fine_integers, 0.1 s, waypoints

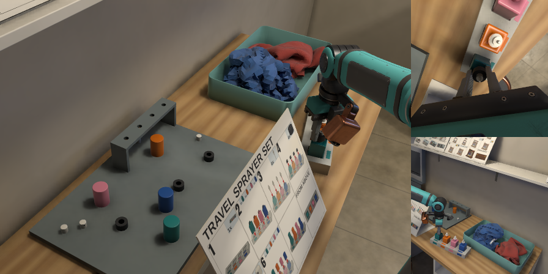R 415 -326 100, 0 0 -100, -52 -86 0, 28. Base. Camera 78 595 824, 49 -61 -63, -75 -66 5
41472,-32583,10047,-30244,8392,25,2791,0,0,0

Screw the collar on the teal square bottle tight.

41440,-32566,10035,-30636,6862,38,2094,14,1,-1
